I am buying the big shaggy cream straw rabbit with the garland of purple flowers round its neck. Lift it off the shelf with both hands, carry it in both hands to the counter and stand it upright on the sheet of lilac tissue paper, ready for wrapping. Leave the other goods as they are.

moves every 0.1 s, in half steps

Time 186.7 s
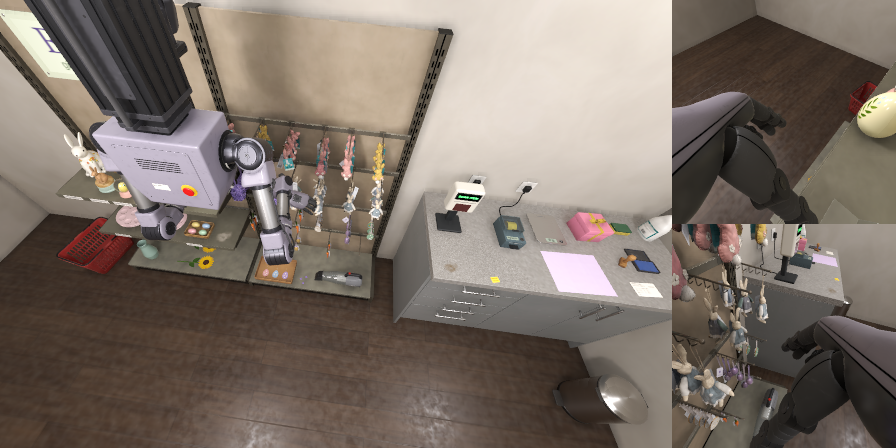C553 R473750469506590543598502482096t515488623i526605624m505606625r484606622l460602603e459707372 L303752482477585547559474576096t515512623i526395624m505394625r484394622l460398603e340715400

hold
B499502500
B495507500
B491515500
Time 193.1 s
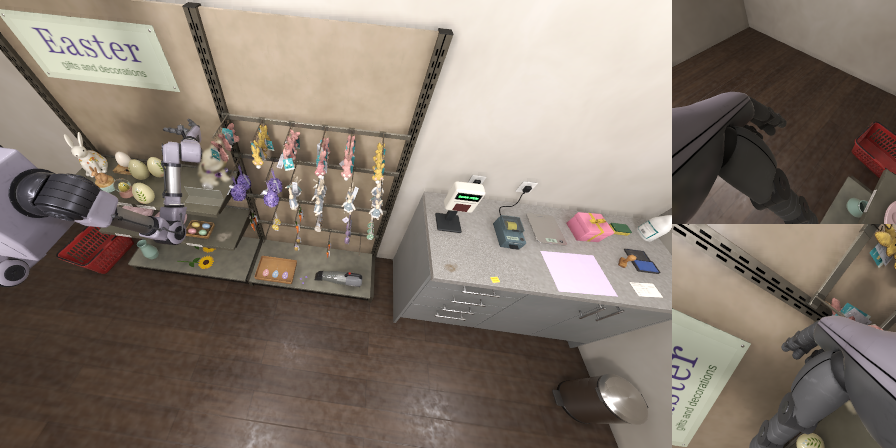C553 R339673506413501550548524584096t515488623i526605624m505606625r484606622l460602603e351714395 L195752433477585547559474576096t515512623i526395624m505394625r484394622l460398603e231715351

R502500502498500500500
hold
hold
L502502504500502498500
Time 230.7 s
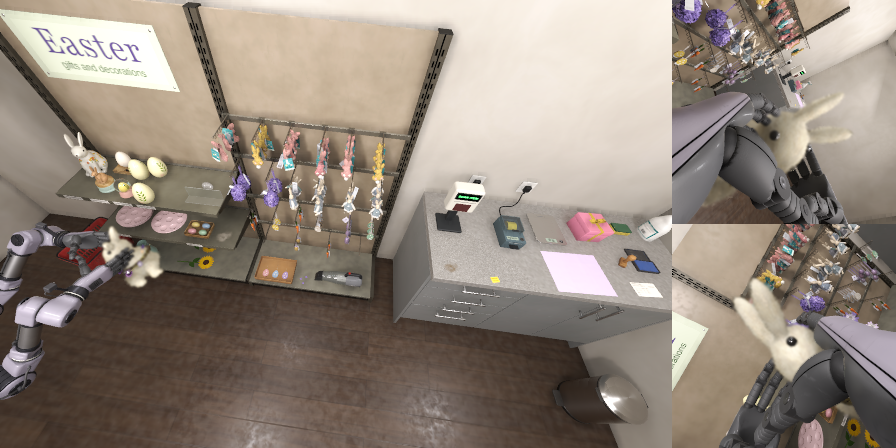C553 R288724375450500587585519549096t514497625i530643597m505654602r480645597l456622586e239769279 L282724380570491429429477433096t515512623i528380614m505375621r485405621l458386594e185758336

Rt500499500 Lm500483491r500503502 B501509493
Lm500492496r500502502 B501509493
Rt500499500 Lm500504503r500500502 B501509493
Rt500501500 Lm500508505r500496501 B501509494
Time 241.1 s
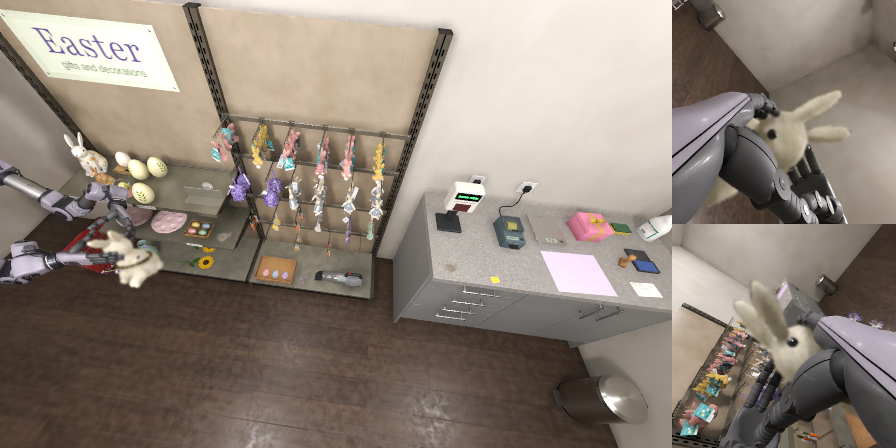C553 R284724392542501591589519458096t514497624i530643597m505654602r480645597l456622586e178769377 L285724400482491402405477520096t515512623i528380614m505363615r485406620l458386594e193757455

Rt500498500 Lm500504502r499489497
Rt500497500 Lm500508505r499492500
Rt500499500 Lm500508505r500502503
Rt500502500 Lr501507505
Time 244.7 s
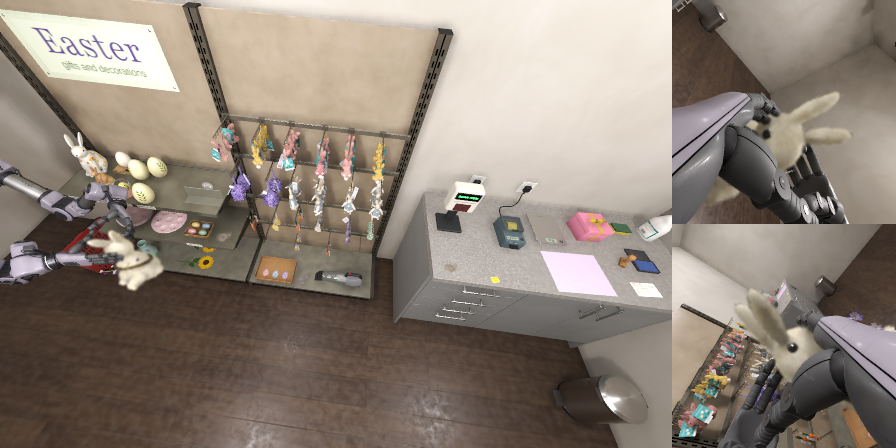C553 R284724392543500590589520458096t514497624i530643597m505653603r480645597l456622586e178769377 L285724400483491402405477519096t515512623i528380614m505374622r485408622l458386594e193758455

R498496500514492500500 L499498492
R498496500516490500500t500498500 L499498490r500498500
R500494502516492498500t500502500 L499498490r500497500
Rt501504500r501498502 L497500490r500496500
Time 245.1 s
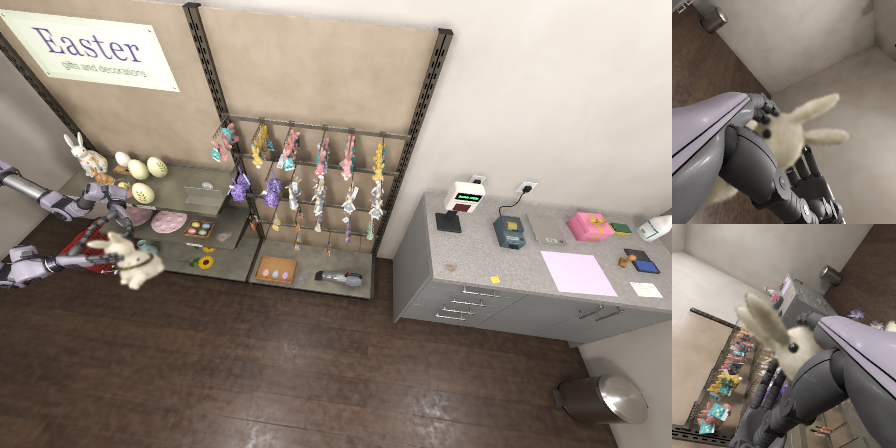C553 R284723391540491591590523463096t514495624i530643597m505655601r480646595l456623585e177771374 L285724400484492402404477518096t515512623i528380614m505374622r485408622l458386594e193757454

R499498508506494499500r501498503 Lr500495500
Rt500499500r501498503 Lr499494499
Rt499495500r502497504 Lr499494499
Rr502497504 L499500492r499494499
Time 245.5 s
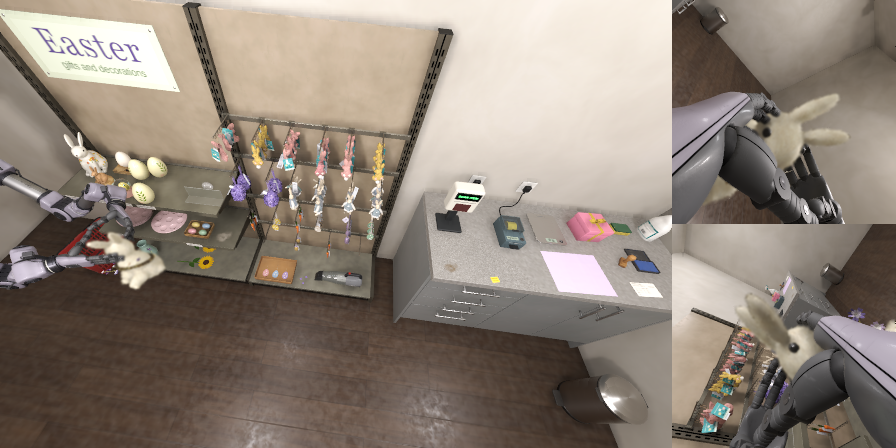C553 R284723391539490591590523464096t514495625i530643597m505655601r480647595l455623584e177771373 L285724400484492402404477518096t515512623i528380614m505373621r485406621l458386594e193758454

Rt500501500m499498501r502497504l500498502
Rt501507500m499498501r502496504 Lr500496500
Rt501507500m499499501r503496504l500499501 Lr500498501
Rt500499500m499499501r503496504 Lr500499502
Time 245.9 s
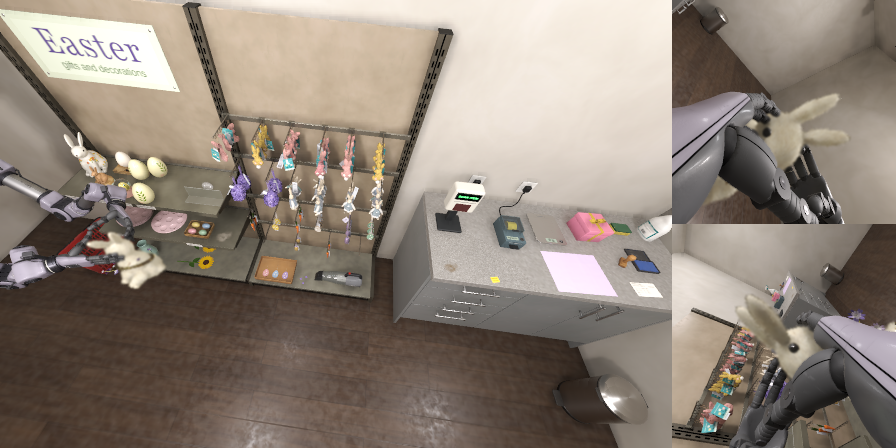C553 R284723391539490591590523464096t514499625i530643597m505655601r480646595l456623585e177771373 L285724400484492402404477518096t515512623i528380614m505374621r485406622l458386594e193758454

Rt499494499m499499501r503497504 Lr500500502
Rt499494499m499499501r503497504l500499501 Lr500500501
Rt500499500m499499501r503497504l500499501 Lr500499499
Rm498499501r503497504l499499501 Lr500498497
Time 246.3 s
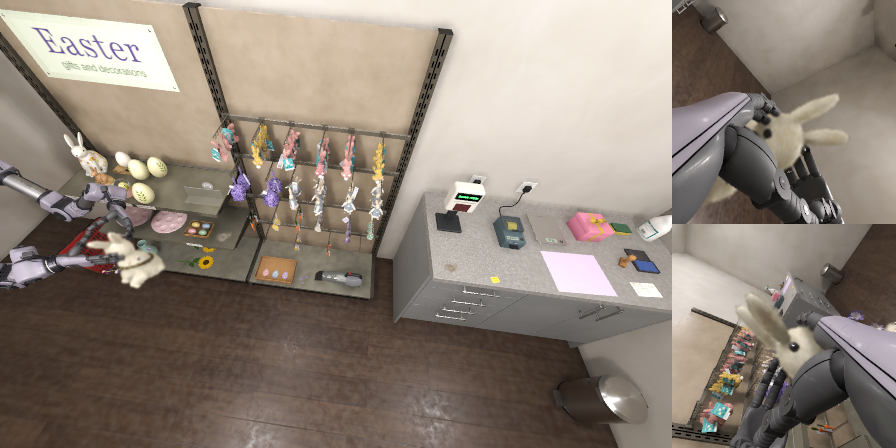C553 R284723391539490592590523464096t514494624i530643597m505655601r480646595l456623585e177771373 L285724400484492402404477518096t515512623i528380614m505375622r485407622l458386594e193758454

Rt500502500m498499501r503497504l499499501 Lr500496496
Rt500503500m498499501r504496504l499499501
Rt500502500m498499501r504496504 Lr500498499
Rt500499500m498499501r504497504 Lr500500502
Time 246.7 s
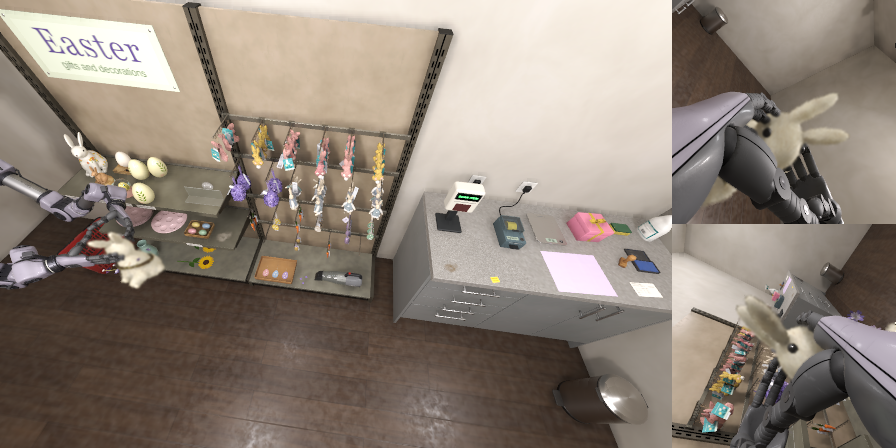C553 R283723391539490592590523464096t514497624i530643597m505654601r480646595l456622585e177771373 L285724399484492402404477518096t515512623i528380614m505374621r485405619l458386594e193758454

Rt500497500m498499500r504497505 Lr500504504
Rm498499500r504496505 Lr501508504 B508500500
Rt501500500m498499500r504496505 Lr501506504 B522499500
Rt500503500m498499500r504497504 Lr500501502 B537499501
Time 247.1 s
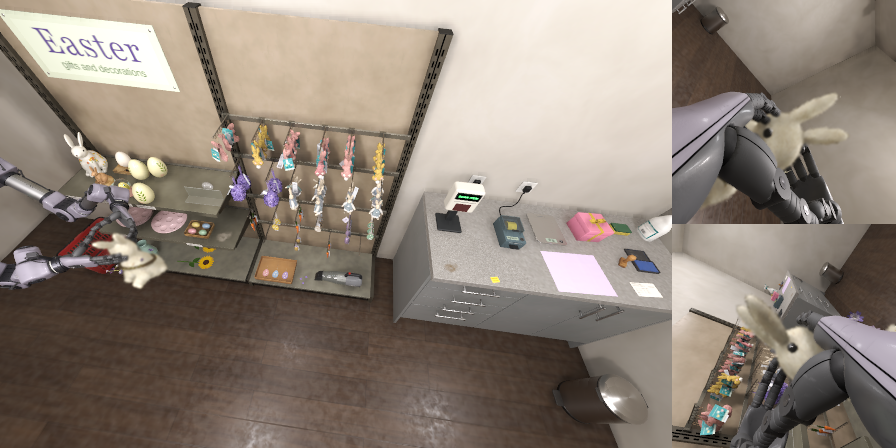C553 R286724391539490591590524464096t514494624i530643597m505654602r480646596l456622586e181771373 L288725399484492402404477518096t515512623i528380614m505374622r486412624l458386594e197758453

Rm498500500r504497504 Lr500496499 B548499501
Rt500501500m498500500r504497504 Lr499492496 B553499501
Rt500498500m497500500r505496504 L499500494 B551499501
Rt500497500m497499500r505496504 Lr499493496 B542499500
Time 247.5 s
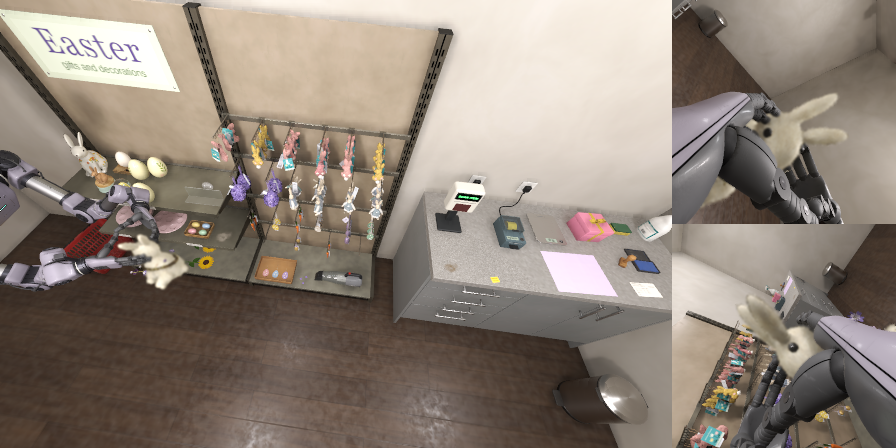C553 R312723389539490592590523464096t514496624i530643597m505654601r480646596l456622585e203771372 L313724398484492402404477518096t515512623i528380614m505374621r485407621l458386594e219758452

Rt500498500m497499500r505496505 Lr499492496 B528499500
Rt500501500m497499500r505496505 Lr499492497 B512500500
Rt500503500m497500500r505496505 Lr499494500
Rm497500500r505496505 Lr500502503 B499500500
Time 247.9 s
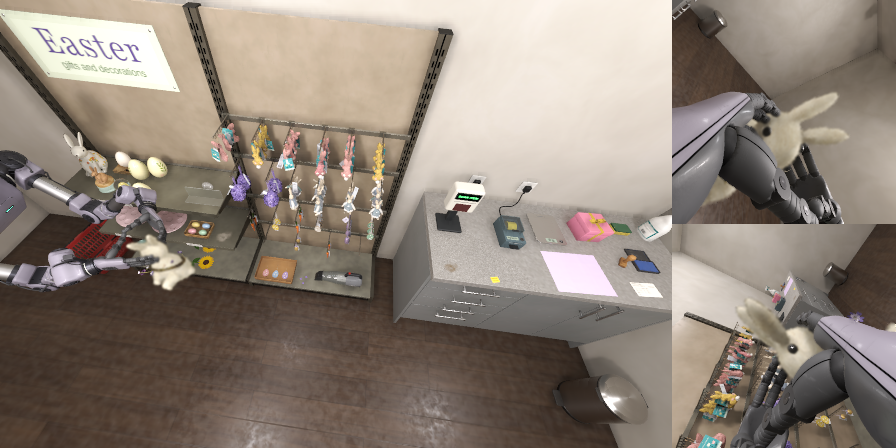C553 R317723389539490592590523464096t514496624i530643597m505654602r480646596l456622585e210771371 L318724397484492402404477518096t515512623i528380614m505373621r485403619l458386594e226757451

Rt500499500m497500499r505496505 Lr501507504
Rt500497500m497500500r505496505 Lr501508504 B502500500
Rm497499500r505496505 Lr501508504 B503500500
Rt500501500m497499500r506496505 Lr500502501 B504500500
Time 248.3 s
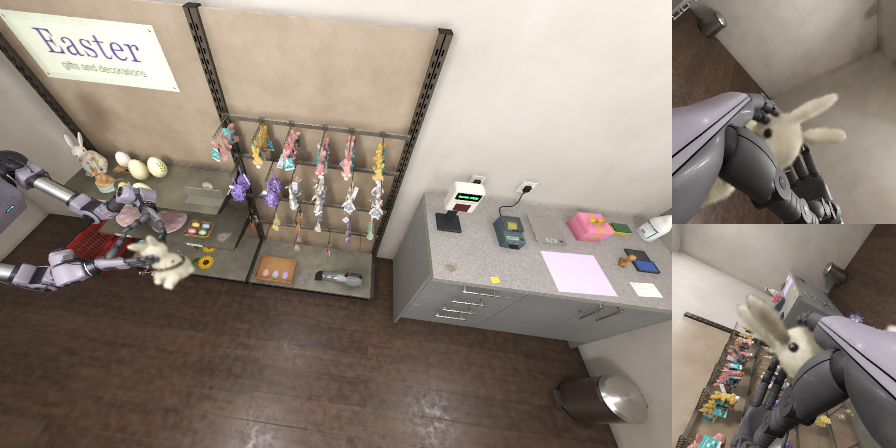C553 R317723389539490592590524464096t514494624i530643597m505654602r480646596l456622585e211771371 L319724397484492402404477518096t515512623i528380614m505374622r485411624l458386594e227757451

Rt500504500m497499500r506496505 Lr500497499 B505500500
Rm496500500r506496505 Lr499493497 B505500500
Rt500499500m496500499r506496504 Lr499491496 B505500500
Rt500496500m496500499r506496505 Lr499491496 B506500500
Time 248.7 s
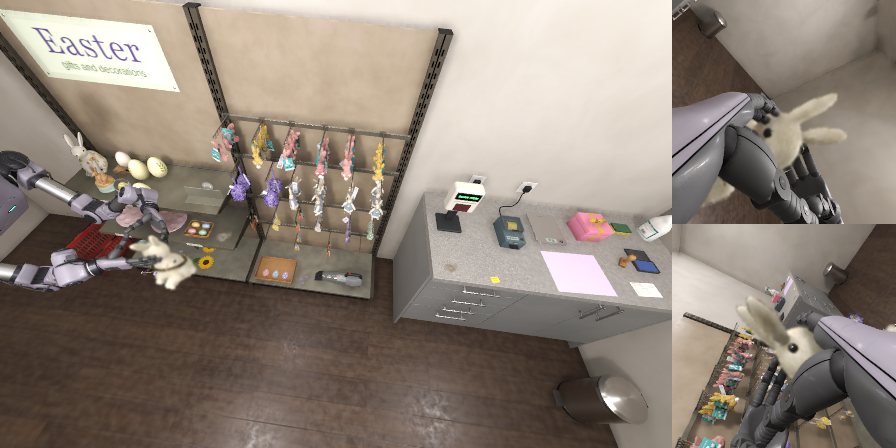C553 R320723389539490592590523464096t514497625i530643597m505654602r480645596l456622586e213771371 L321724397484492402404477518096t515512623i528380614m505374621r485407621l458386594e229758451

Rm496500499r506496505 Lr499490496 B507499500
Rt500501500m496500500r506496505 Lr499492499 B507499501
Rt500505500m496500499r506496505 Lr500496502 B507500501
Rt500504500m496500499r506496505 Lr501505504 B507500500
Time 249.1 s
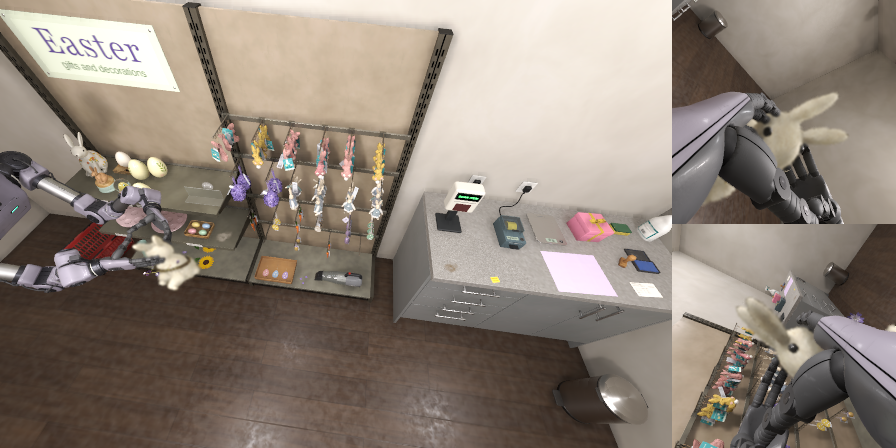C553 R323723389538490592591523465096t514497624i530643597m505654602r480646596l456622585e216771370 L324724397484492402404477518096t515512623i528380614m505373621r485403620l458386594e232758451

Rt500499500m496500499r506495505 Lr501508504 B508500500
Rt500495499m496500500r506496505 Lr501508504 B509500500
Rt500496499m496500500r506496504 Lr501507503 B509500500
Rt500499500m496500499r506497504 Lr500502500 B509500500
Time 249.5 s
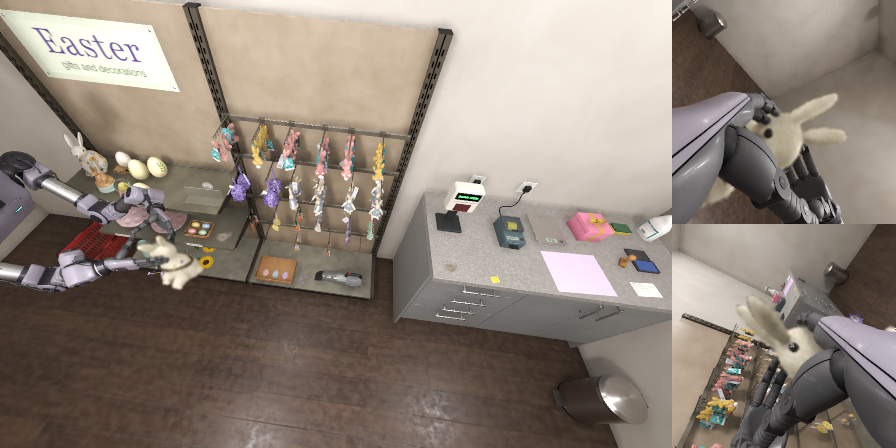C553 R327723388538490592591523465096t514494624i530643597m505654602r480645597l456622586e220771370 L328724397484492402404477518096t515512623i528380614m505375622r486413625l458386594e235758451

Rm496500499r506496505 Lr500497497 B510500500
Rm496500500r506496505 Lr499494497 B510500500
Rt500502500m496500500r506496505 B510499500
Rm496500499r506496505 Lr500496499 B510499500
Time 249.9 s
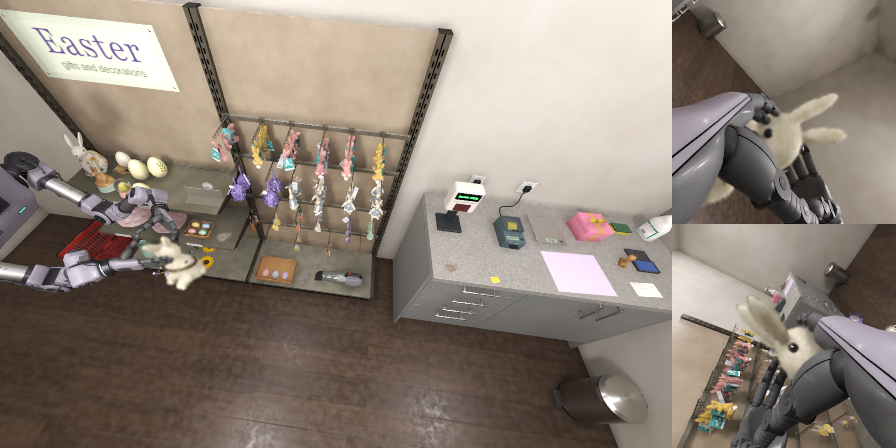C553 R331723388538490592591523465096t514495624i530643597m505654602r480645597l456622586e224771370 L332724396484492402404477518096t515512623i528380614m505374622r485409622l458386594e240758450

Rm496500499r506496505 Lr499494499 B511500500
Rt500499500m496500500r507496505 Lr499493499 B511500500
Rt500498500m495500500r507496505 Lr499492499 B511500500
Rm495500499r507496505 B511500501
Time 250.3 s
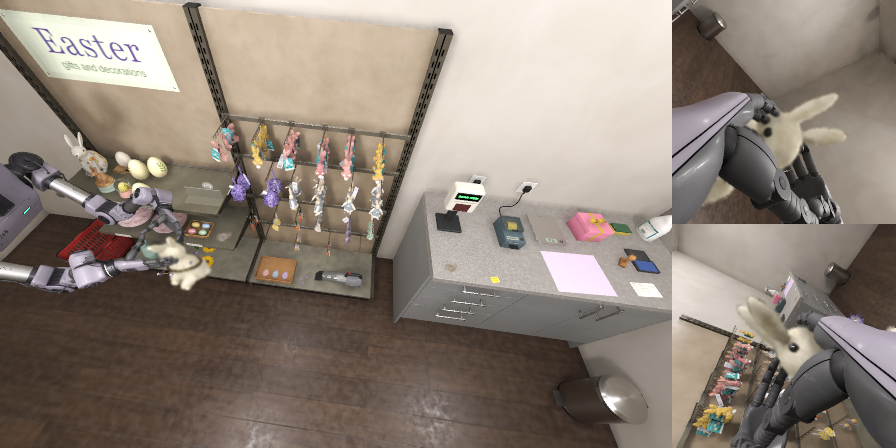C553 R335723388538490592591523465096t514495624i530643597m505654602r480645596l456622586e229771370 L337724396484492402404477518096t515512623i528380614m505373621r485406621l458386594e245757450

Rt500501500m495500499r507496505 B511500501
Rm495500500r507495505 Lr500496500 B511500500
Rm495500500r507495505 Lr500498501 B511499500
Rt500499500m495500499r507496505 Lr500499501 B510499500
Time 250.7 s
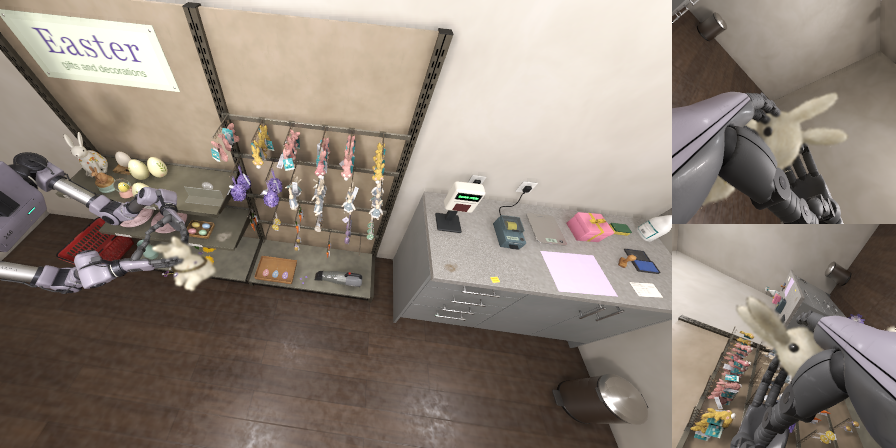C553 R341723388538490592591523465096t514496624i530643597m505654602r480645596l456622585e234771369 L342724396484492402404477518096t515512623i528380614m505373621r485405622l458386594e249757450

Rm495500499r507496505 Lr500501501 B510500500
Rt500499500m495500500r507496505 Lr500501501 B511500500
Rt500501500m495500500r507496505 Lr500501500 B511500500
Rm495500499r507496505 Lr500500499 B510500500
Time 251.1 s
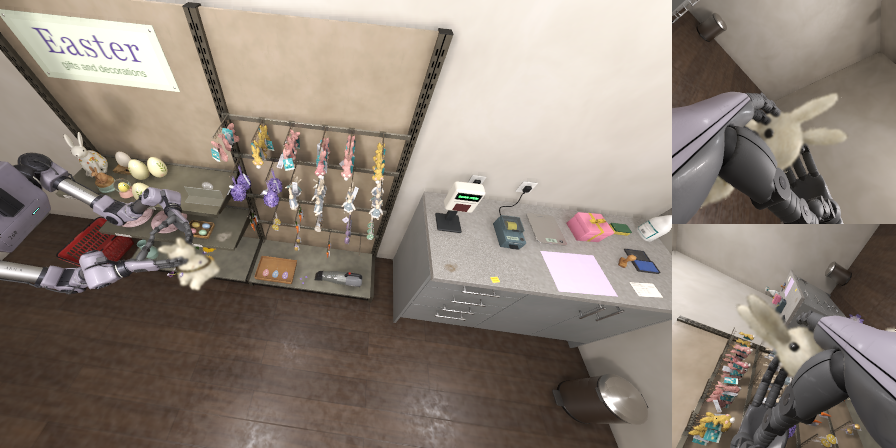C553 R345723387538490592591523465096t514495624i530643597m505654602r480645597l456622585e238771369 L347724396484491402404477518096t515512623i528380614m505375622r485407623l458386594e254757449

Rm495500499r507496505 Lr500499498 B510500500
Rm495500500r507496505 Lr500498497 B510500500
Rt500499500m495500499r507496505 Lr500499499 B510500500
Rm495500499r507496504 Lr500500501 B509499500
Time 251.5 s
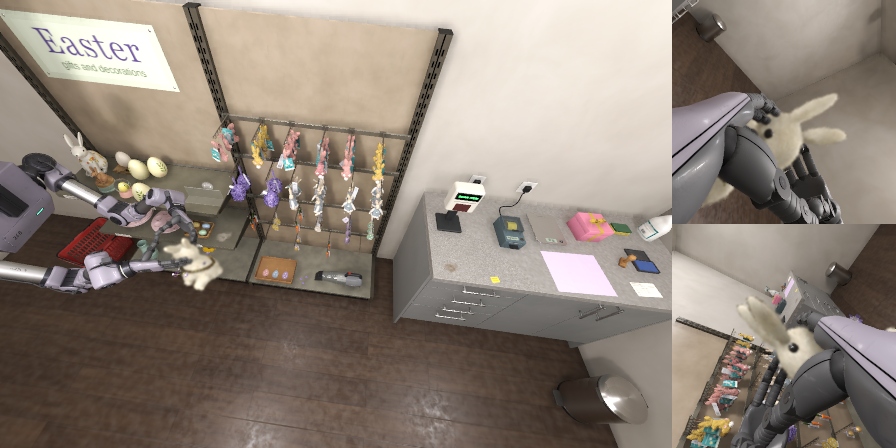C553 R350723387538490592591524465096t514496624i530643597m505654602r480645597l456622586e242771369 L351724395484491402404477518096t515512623i528380614m505375622r485406620l458386594e258757449

Rm495500499r507496505 B508499501
Rt500501500m495500499r507496504 Lr500500502 B508500501
Rm495500499r507497504 Lr500499502 B508500500
Rt500501500m495500499r507497504 B508500500
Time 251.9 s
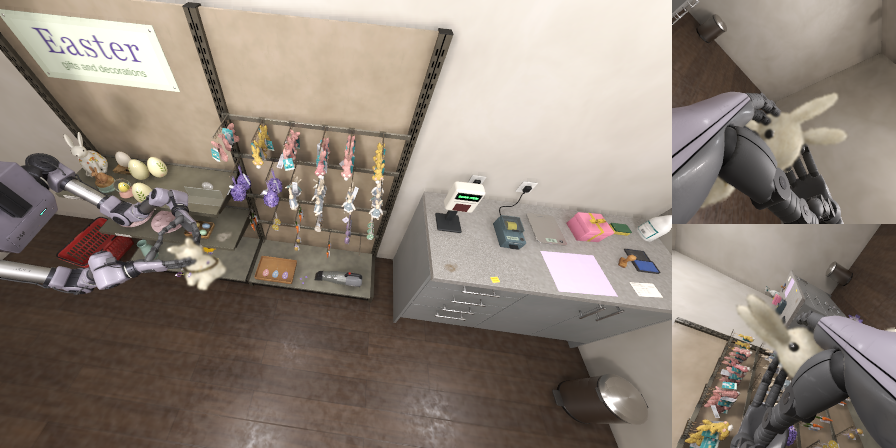C553 R353723387538490592591523465096t514496624i530643597m505653602r480644597l456622585e246771368 L354724395484492402404477517096t515512623i528380614m505375622r485407622l458386594e262758449

Rt500499500m495500499r507497504 Lr500498501 B507500500
Rm495500499r507497504 Lr500497499 B506500500
Rm495500499r507497504 Lr500496497 B505500500
Rt500501500m495500499r507497504 Lr499495496 B505500500
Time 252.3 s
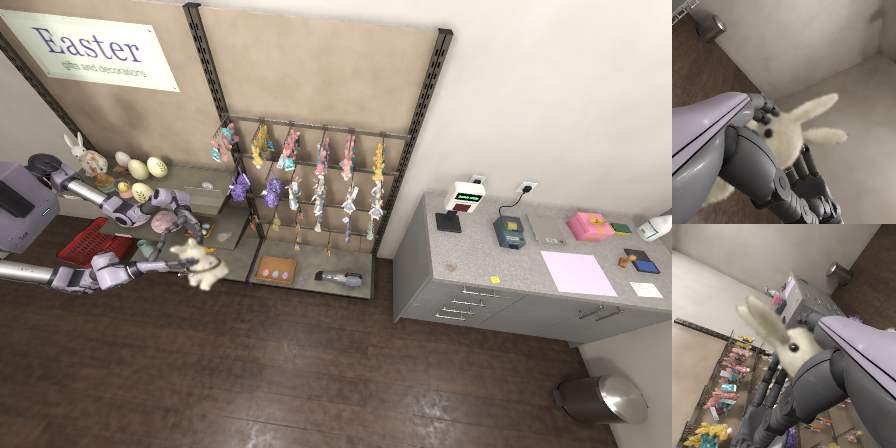C553 R355723387538490592591523465096t514495624i530643597m505653603r480644597l456622585e249771368 L357724395484492402404477517096t515512623i528380614m505375622r485406622l458386594e264757449

Rm495500499r507496504 Lr500496496 B505500500
Rm495501499r507496504 Lr500498498 B504500500
Rt500499500m495501498r507497504 Lr500501501 B503500500
Rm495501498r507497504 Lr500504504 B503500500
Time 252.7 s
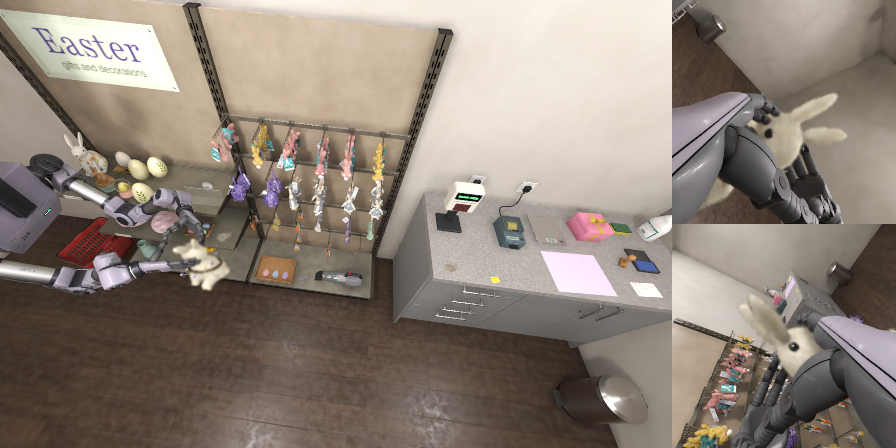C553 R357723387538490592591524465096t514496624i530643597m505654602r480645597l456622585e251771368 L358724395484491402404477518096t515512623i528380614m505375622r485405620l458386594e266757449

Rm495500500r507496505 Lr501507504 B503500500
Rt500501500m495499500r507497504 Lr501508504
Rm495500500r507497504 Lr501505503
Rm495500499r507496504 Lr500498500 B502500500
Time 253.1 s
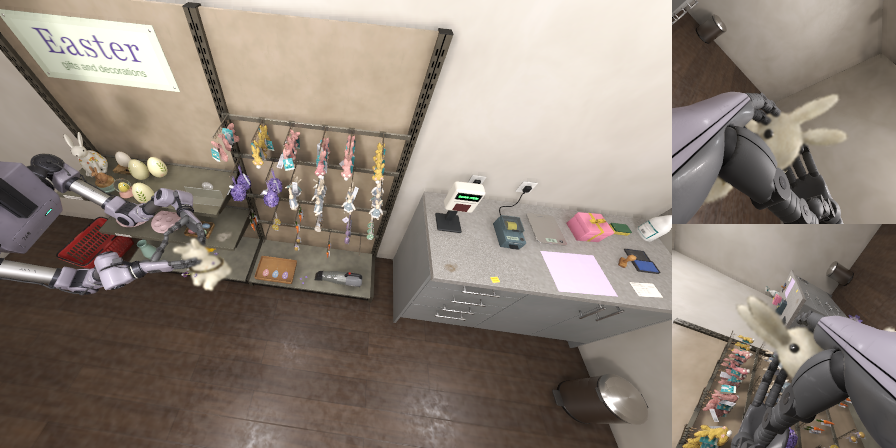C553 R358723387538490592591524465096t514496624i530643597m505653602r480645597l456622586e251771368 L359724395484491402404477518096t515512623i528380614m505375622r486412625l458386594e267757449

Rt500499500m495500499r507496504 Lr500495498 B510499500
Rm495500499r507496504 Lr499492496 B525499500
Rt500499500m495500499r507497504 Lr499493496 B540499501
Rt500501500m495500499r507497504 Lr499492496 B550499501
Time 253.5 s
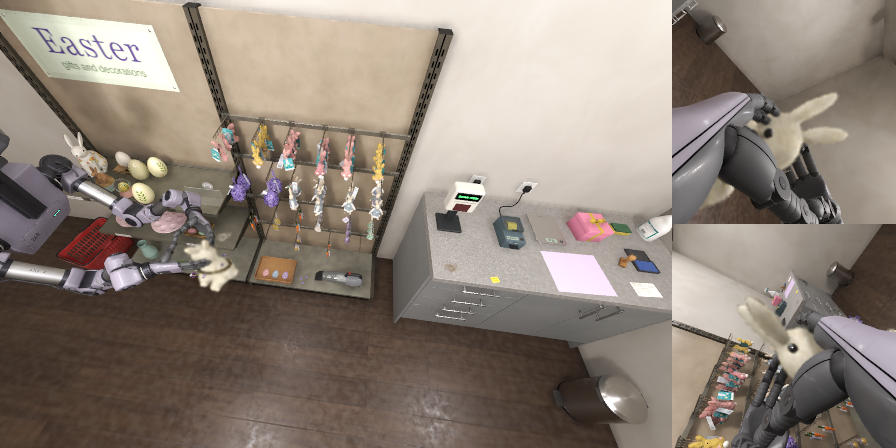C553 R370723386538490592591524465096t514495624i530643597m505653603r480644598l456622586e261771367 L371724394484491402404477517096t515512623i528380614m505374622r485406620l458386594e276758448

Rm495501499r507497504 Lr499492497 B554499501
Rm495501498r507497504 Lr499494500 B551499501
Rt500499500m495501498r507497504 Lr500500503 B542499501
Rm495500499r507496505 Lr501507504 B528499500
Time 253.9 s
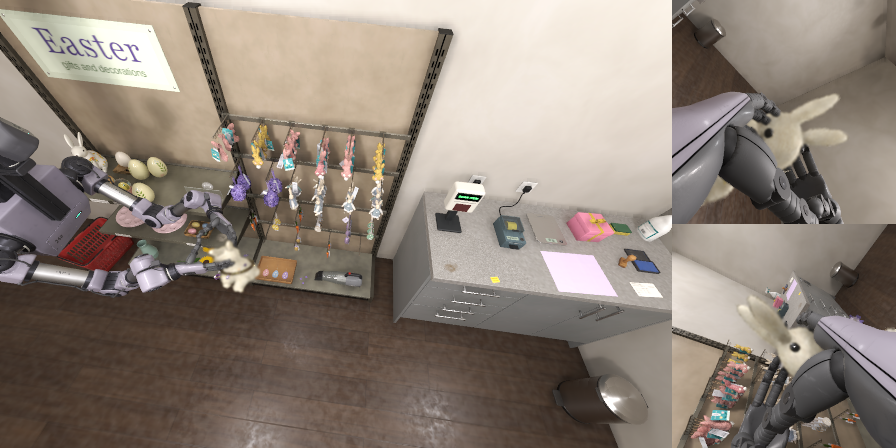C553 R392722385537490592591523466096t514496624i530643597m505654602r480645597l456622585e283771366 L393724393484492402404477517096t515512623i528380614m505375622r485404621l458386594e298757447

Rt500499500m495500500r507496505 Lr501508504 B512500500
Rt500501500m495500500r507497504 Lr501508504
Rm495500499r507497504 Lr500502501
Rm495500499r507496504 Lr500498498 B500500500
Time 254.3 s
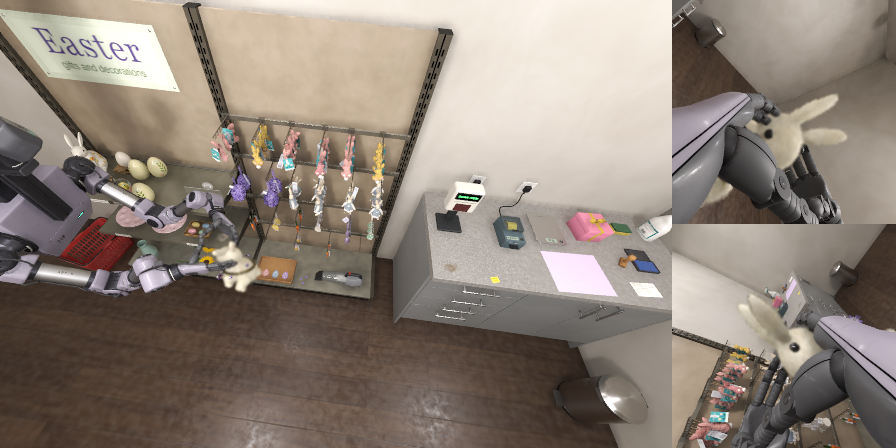C553 R392723385537490592591524466096t514496624i530643597m505654602r480644597l456622586e286771366 L393724393484491402404477517096t515512623i528380614m505375622r486411624l458386594e301757447

Rm495500500r507497504 Lr499492496 B502500500
Rt500499500m495500499r507497504 Lr499493496 B504500500
Rm495500499r507497504 Lr499492495 B504499500
Rm495500499r507496504 Lr499493497 B505499500
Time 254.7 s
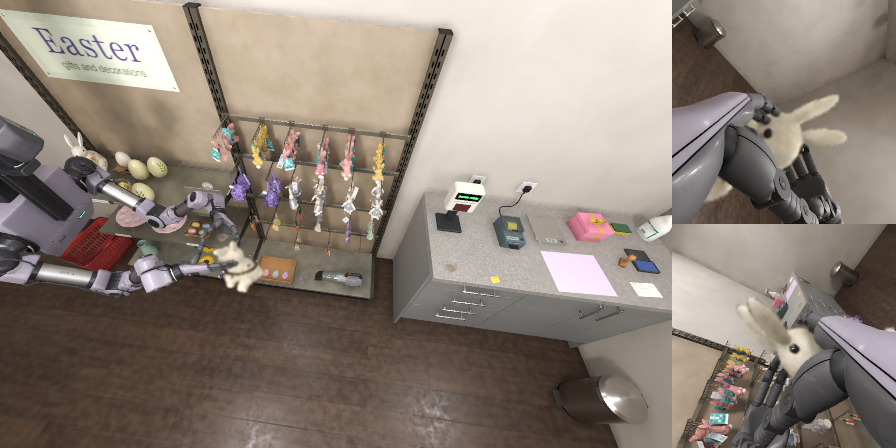C553 R393723385537490592591523466096t514496624i530643597m505653603r480645597l456622586e287771366 L395724393484491402404477517096t515512623i528380614m505374622r485405619l458386594e302757446

Rt500501500m495500499r507496504 Lr500495500 B505500500
Rm495501499r507497504 Lr500502503 B505500500
Rt500501500m495501498r507497504 Lr501507504 B506500500
Rt500499500m495500499r507497504 Lr501508504 B506500500
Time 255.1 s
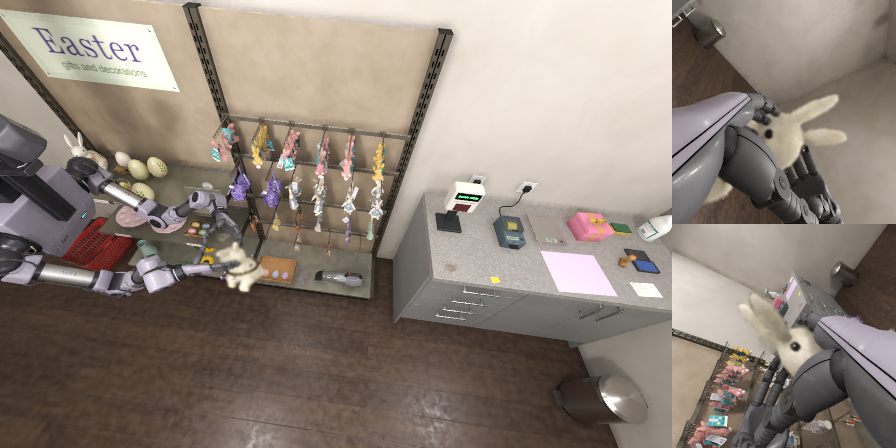C553 R396723385537490592591523466096t514496624i530643597m505654602r480644597l456622585e289771366 L397724393484491402404477517096t515512623i528380614m505375622r485407622l458386594e305757446

Rm495499500r507497504 Lr501508504 B507500500
Rm495500500r507497504 Lr500501501 B507500500
Rt500501500m495500499r507497504 Lr500496498 B508500500
Rm495500499r507497504 B508500500
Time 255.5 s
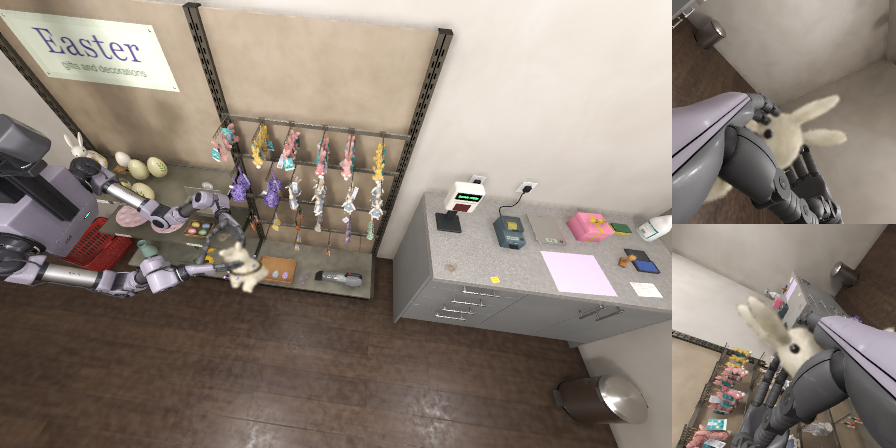C553 R399723385538490592591523466096t514496624i530643597m505653603r480644598l456622586e292771365 L400724393484491402404477517096t515512623i528380614m505375622r485410623l458386594e308757446

Rm495500499r507497504 Lr499493497 B509500500
Rt500499500m495500499r507497504 Lr499491497 B509500500
Rm495501499r507497504 Lr499491497 B509499500
Rm495501499r507497504 Lr499492499 B509499500
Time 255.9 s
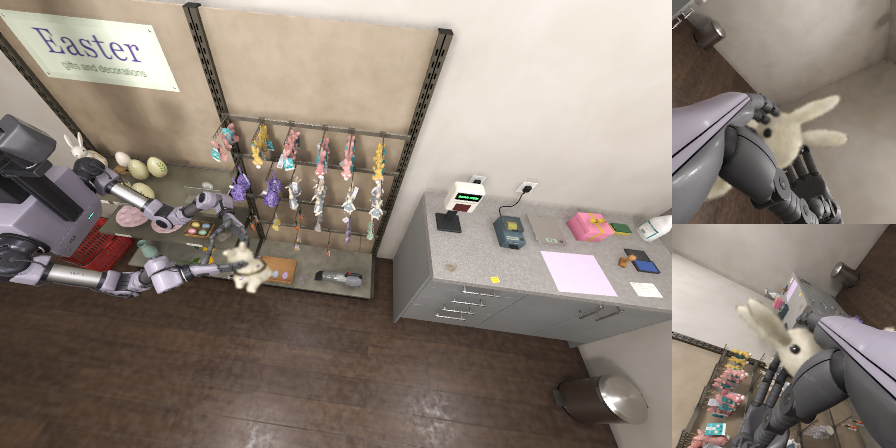C553 R403723384537490592591523466096t514495624i530643597m505654602r480645597l456622586e296771365 L404724392484491402404477517096t515512623i528380614m505374622r485403619l458386594e312757446

Rt500501500m495500499r507496504 Lr500496501 B510500500
Rm495499500r507496505 Lr500503503 B510500501
Rr507496505 Lr501507504 B510500501
Rt500499500r507496505 Lr501508504 B511500500
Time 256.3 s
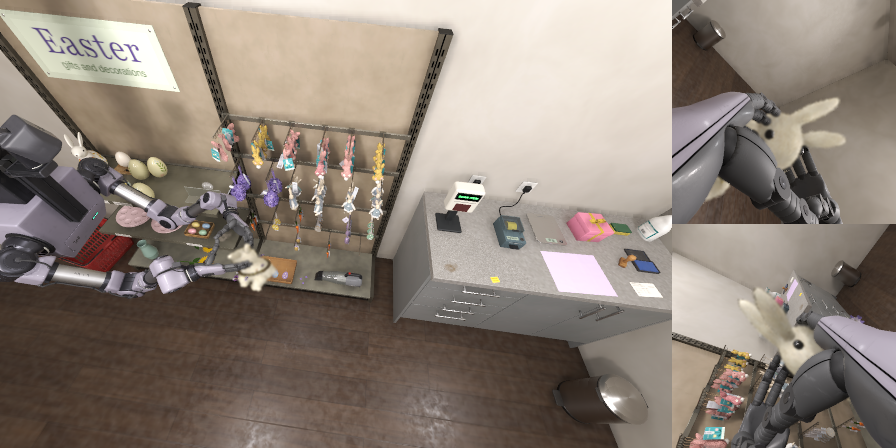C553 R408723384537490592591524466096t514496625i530643597m505653602r480646596l456622585e301771365 L409724392484491402404477517096t515512623i528380614m505376622r485407623l458386594e316757446

Rr507496505 Lr501509502 B511500500
Rt500499500r500499501 Lr500505500 B511500500
Rt500501500 Lr500498498 B511500500
Lr499494498 B511499500
